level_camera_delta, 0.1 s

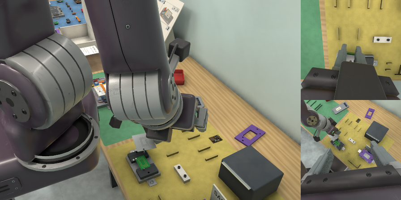R 43 344 399, 24 74 63, 96 -6 -28, 94. L 22 600 624, 31 95 11, 29 1 -96, 23. Base. Camera 674, 0 60 80, 100 0 0

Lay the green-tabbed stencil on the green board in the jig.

R501500499500500500500 L495507466500486496477 B500500500
